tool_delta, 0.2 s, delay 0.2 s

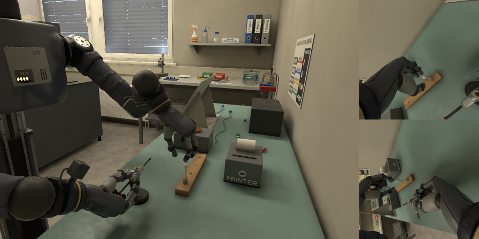R -117 315 494, 29 0 96, 68 71 -21, 4, tips 14 36 124, 24 54 125, 5 56 124, -10 43 56, -22 42 51. L 9 281 575, 7 99 14, -89 0 46, 23, tips 15 -28 124, 24 -66 126, 7 -65 125, -10 -40 66, -21 -39 59. Camera 1244, 1 29 96, 100 -2 0

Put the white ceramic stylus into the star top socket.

R498502499500500500496t501514496i499496498m500496498r500500500l500500500 L496487504499516484499t500500500i500500500m500501500r500500500l500500499
